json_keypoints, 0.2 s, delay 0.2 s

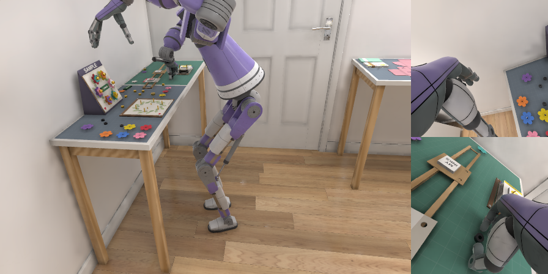R 211 -456 799, -2 -4 -100, -30 -95 4, 14, tips 17 26 106, 17 66 108, 6 43 74, -10 40 65. L 399 325 1180, 0 0 -100, -100 0 0, 96, tips 15 12 123, 21 -106 124, 4 -106 125, -13 -107 122. Base. Camera 214 1371 1346, -9 -87 -48, -99 13 -5
{"right": {"points": [213.0, -450.9, 919.2, 216.2, -439.8, 798.6, 206.3, -472.0, 800.1], "thumb": [16.6, 25.9, 106.2], "index": [17.4, 65.7, 107.5], "middle": [6.3, 43.5, 74.2], "ring": [-9.9, 40.2, 65.4]}, "left": {"points": [398.7, 325.3, 1299.7, 340.6, 325.4, 1179.7, 456.6, 325.3, 1179.6], "thumb": [15.0, 12.0, 123.1], "index": [21.1, -105.7, 124.2], "middle": [4.0, -106.2, 125.3], "ring": [-12.5, -106.9, 121.5]}, "base": [0.0, 0.0, 0.000]}

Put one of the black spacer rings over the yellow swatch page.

{"right": {"points": [212.8, -450.9, 914.8, 215.7, -440.7, 794.2, 206.3, -471.2, 795.7], "thumb": [17.3, 28.9, 106.0], "index": [17.4, 64.2, 107.6], "middle": [6.3, 43.6, 74.2], "ring": [-9.9, 39.7, 65.7]}, "base": [-0.1, -0.1, 0.000]}
